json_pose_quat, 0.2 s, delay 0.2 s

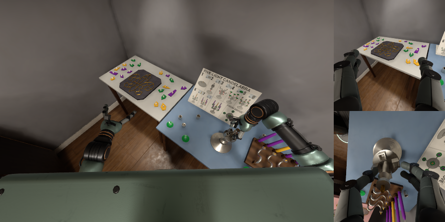R 362 -401 954, 0 0 -100, 96 -27 0, 49, tips 0 -34 145, 12 33 146, -12 33 146. L 451 243 1062, 97 -8 -25, -12 -98 -17, 126, tips 0 75 145, 12 -74 147, -12 -74 147. Base. Camera 121 -3 1567, 54 -1 -84, -2 -100 0
{"right": {"position": [0.362, -0.401, 0.954], "rotation": [0.001, 0.797, 0.604, 0.001], "gripper": 0.049, "thumb": [0.000, -0.034, 0.145], "index": [0.012, 0.033, 0.146], "middle": [-0.012, 0.033, 0.146]}, "left": {"position": [0.451, 0.243, 1.062], "rotation": [0.028, -0.784, 0.101, -0.612], "gripper": 0.126, "thumb": [0.000, 0.075, 0.145], "index": [0.012, -0.074, 0.147], "middle": [-0.012, -0.074, 0.147]}, "base": [0.000, 0.000, 0.000]}

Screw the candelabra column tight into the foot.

{"right": {"position": [0.361, -0.394, 0.954], "rotation": [0.000, 0.477, 0.879, 0.002]}}
